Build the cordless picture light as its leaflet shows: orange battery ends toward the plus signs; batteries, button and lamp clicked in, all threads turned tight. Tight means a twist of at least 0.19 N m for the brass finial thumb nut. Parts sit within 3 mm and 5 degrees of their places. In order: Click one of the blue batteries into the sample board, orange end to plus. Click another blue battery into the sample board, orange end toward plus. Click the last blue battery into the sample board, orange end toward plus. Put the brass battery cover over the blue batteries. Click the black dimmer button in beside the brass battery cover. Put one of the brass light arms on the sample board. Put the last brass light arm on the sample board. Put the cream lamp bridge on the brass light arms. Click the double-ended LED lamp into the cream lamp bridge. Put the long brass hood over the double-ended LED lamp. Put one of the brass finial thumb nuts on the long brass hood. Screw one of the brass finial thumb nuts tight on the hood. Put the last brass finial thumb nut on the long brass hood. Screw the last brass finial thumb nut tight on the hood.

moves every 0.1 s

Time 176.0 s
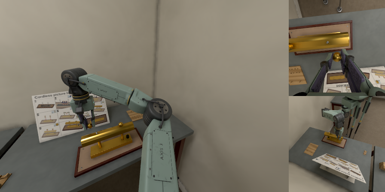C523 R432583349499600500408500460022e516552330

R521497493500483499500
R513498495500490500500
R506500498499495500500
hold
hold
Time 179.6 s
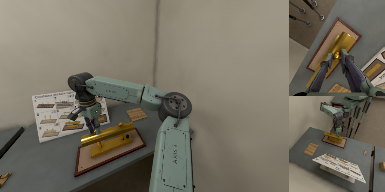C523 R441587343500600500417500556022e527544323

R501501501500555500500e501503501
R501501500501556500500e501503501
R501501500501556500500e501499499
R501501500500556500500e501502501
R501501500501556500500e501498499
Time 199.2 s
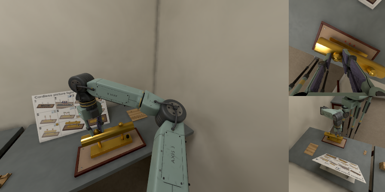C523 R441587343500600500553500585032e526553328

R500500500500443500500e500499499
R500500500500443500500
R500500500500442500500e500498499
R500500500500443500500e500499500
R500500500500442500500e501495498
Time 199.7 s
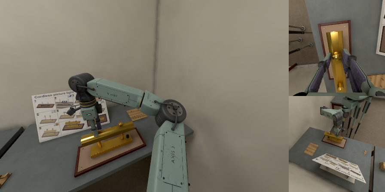C523 R441587343500600500456500590032e526553328

R500500500500443500500e500500500
R500500500500443499500e499502501
R500500500500443500500e499501501
R500500500500442500500e500499500
R500500500500442500500e500498499
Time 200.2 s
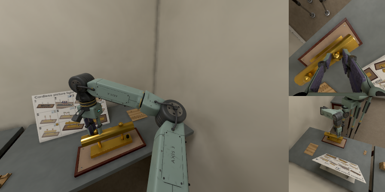C523 R441587343500600500400500510032e526554328

R500500500500442499500
R500500500500443499500e500500500
R500500500500443500500e500501501
R500500500500443500500
R500500500499444500500e499502501
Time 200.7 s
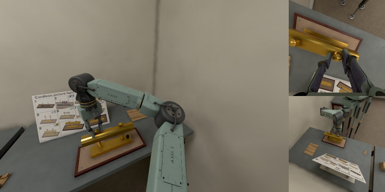C523 R441587343500600500440500420032e525556329

R500501500500461500500
R501499500500484500500
R500500499500496500500
hold
R499500500500500500482
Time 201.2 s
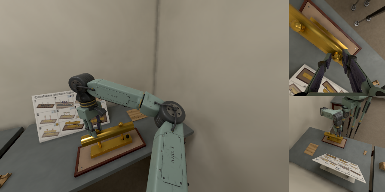C523 R441587343500600500461500408032e526555329

hold
R500500500
hold
hold
hold
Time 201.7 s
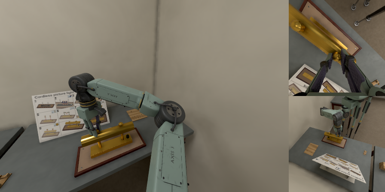C523 R441587343500600500461500408023e526555329

hold
hold
R500500500500502500500
R500500500500519500500
R500500500500540500500e504484492
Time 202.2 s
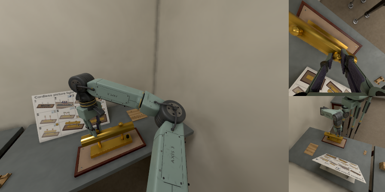C523 R441587343500600500446500416022e526554328

R500500500500553500500
R500500500500557500500
R500500500500558500500
R500500500500557500500e502489495
R500500500500557500500e501494497
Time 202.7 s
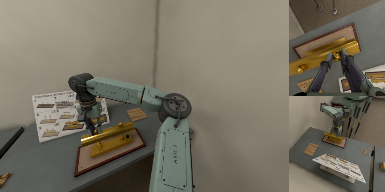C523 R441587343500600500400500501022e527545324

R500500500500558500500e500502501
R500500500500557500500e500499499
R500500500500557500500e500501501
R500500500500557500500e500497499
R500500500500557500500e500501501
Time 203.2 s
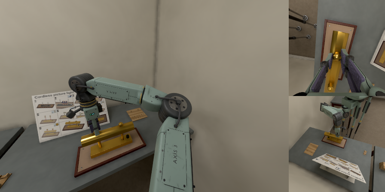C523 R441587343500600500449500586022e527545324

R500500500500558500500e499502501
R500500500500557500500e499503501
R500500500500558500500e499499500
R500500501500557500500e500499500
R500500501500558500500e500498499
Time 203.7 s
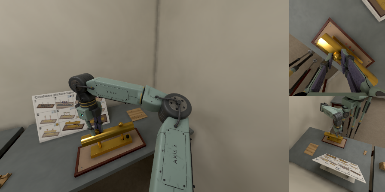C523 R441587343500600500546500589022e527545324

R500500501500557500500e499500500
R500500501500557500500e500499499
R500500501500557500500e500499500
R500500501500558500500e499503502
R500500501500557500500e500500500
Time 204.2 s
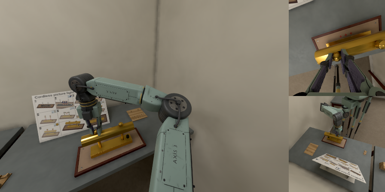C523 R441587343500600500600500507022e527545324

R500500501500557500500e500501500
R501500500500557500500e500498499
R501500500500558500500e500501501
R501500500500557500500e500497499
R500500500500557500500
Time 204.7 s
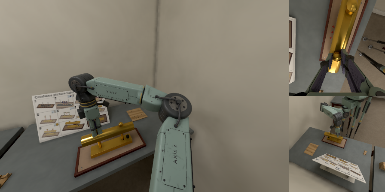C523 R441588343500600500558500419022e528545324

R500500500500556500500e500493496
R501500500500539500500e500502501
R501500500500518500500
hold
hold
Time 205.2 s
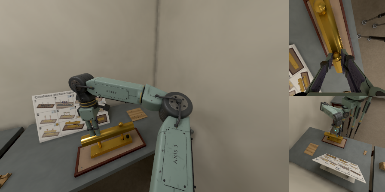C523 R441588343500600500516500401022e528543323

R500500500500500500510
R500500500500500500509
hold
hold
R500500500500498500500
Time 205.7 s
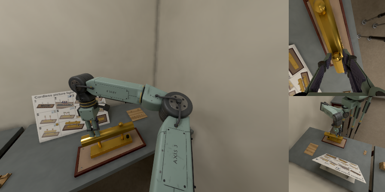C523 R441588343500600500516500401032e528543323

R500500500500481500500
R500500500500460500500
R500501500500447500500e497521511
R500501500500444500500
R500500500500443500500
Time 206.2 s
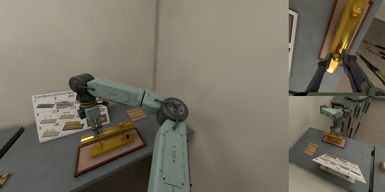C523 R441588343500600500580500440032e527551326

R500500500500443500500
R500500500500443499500e498505502
R500500500500443499500e499498499
R500499500500443500500e501496498
R500500500500444500500
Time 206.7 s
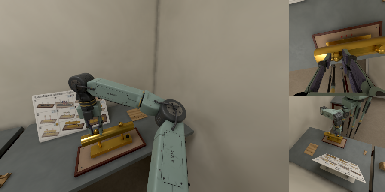C523 R441587343500600500593500537032e526553328

R500501500500443500500e501500500
R500501500500444500500e500500500
R500499500500443500500e502495498
R500500500500444500500
R500500500500442500500e500498499
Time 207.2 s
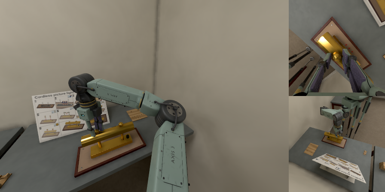C523 R441588343500600500517500598032e526554328

R500501500499443500500e500501500
R500499500500444500500e500500500
R500500500500444500500e500499500
R500500500500461500500
R500500500500483500500
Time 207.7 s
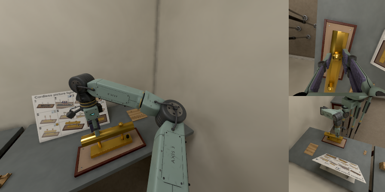C523 R441588343500600500438500579032e526554328

hold
hold
R500500500500500500482
hold
hold
hold
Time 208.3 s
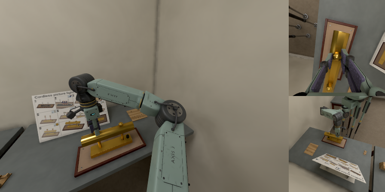C523 R441588343500600500437500578023e526554328

hold
hold
R500500500500502500500
R500500500500517500500
R500500500500537500500
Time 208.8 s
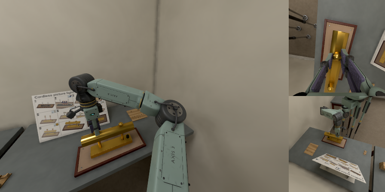C523 R441588343500600500445500583022e526553328

R499500500500549500500
R499500500500552500500
R500500501500552500500
R500500501501552500500e501490495
R500500501501552500500e500495497
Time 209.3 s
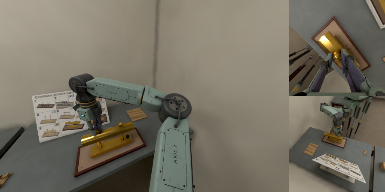C523 R441588343500600500531500595022e528545324

R500500501500552500500e499501500
R500500501501554500500e500498499
R500500501501553500500e499502502
R500500501501553500500e500499500
R500500501501552500500e499502501
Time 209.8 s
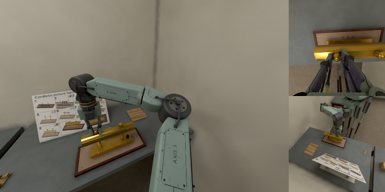C523 R441588343500600500595500531022e527545324

R500500501501545500500e499502501
R501500501500534500500
R501500501500528500500
R501500501500528500500e500495498
R501500501500527499500e499504502
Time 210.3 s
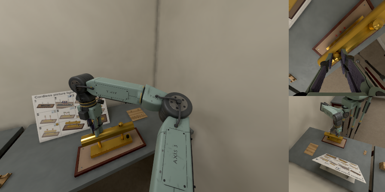C523 R441588343500600500595500468022e528544323

R501500501500527499500
R501500501500527500500
R501500501500527499500e500497499
R501500501500527499500e499506504
R501500501500527499500
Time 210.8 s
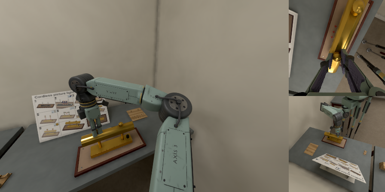C523 R441588343500600500570500429022e528545324

R501500500500520499500
hold
hold
hold
hold
R501500500500501500514
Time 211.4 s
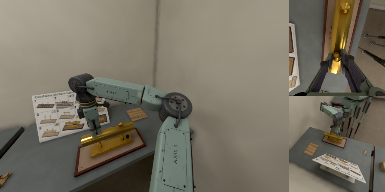C523 R441588343500600500557500418022e528544323

hold
hold
hold
hold
hold
R500496500
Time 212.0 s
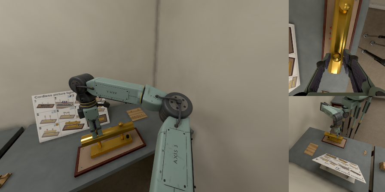C523 R441588343500600500557500418037e528544323

R500488500e497498500
R502479501500500500523
R509472505
R521472510
R534481517
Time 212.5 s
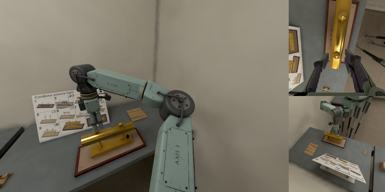C523 R445577345500600500557500418051e529541321

R541492521
R540498520
R531500515
R521500510
R511500505
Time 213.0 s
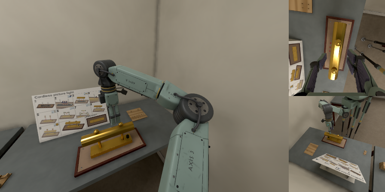C523 R462575354499600500557500418060e540543317

R505500502
hold
hold
hold
hold
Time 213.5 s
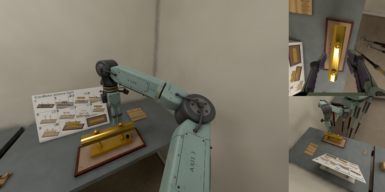C523 R464575354500600500557500418060e541543317

hold
hold
hold
hold
hold
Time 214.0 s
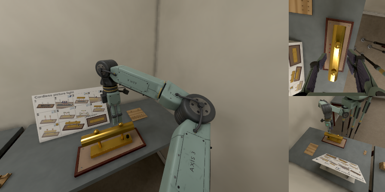C523 R464575354500600500557500418060e541543317

done
